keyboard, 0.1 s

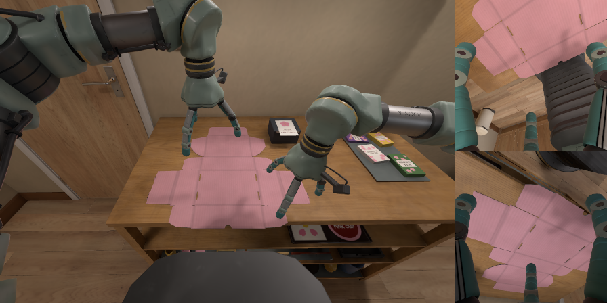R 167 399 285, -11 99 0, -99 -11 0, 142, tips 0 -82 147, 71 41 147, -71 41 147. L -56 277 379, 0 100 0, 100 0 1, 142, tips 0 82 147, 71 -41 147, -71 -41 147. Base. Head -1 42. Camera 530, 0 67 74, 100 0 0

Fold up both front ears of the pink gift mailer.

R> f3 x14 thumb 0 5 0 index -4 -2 0 middle 4 -2 0 L> a3 f5 s3 q4 x14 thumb 0 -4 0 index -4 2 0 middle 4 2 0
